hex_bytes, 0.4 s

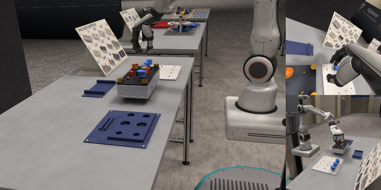R -10 315 1411, 0 100 0, -68 0 74, 46, tips 21 33 176, 34 100 178, 9 100 178, -14 57 94, -30 55 85. Base. Camera 468, -1 37 93, 100 4 0

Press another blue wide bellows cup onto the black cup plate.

51AB079A480480A839A97800800800800800800800800800800800800800800800800800800
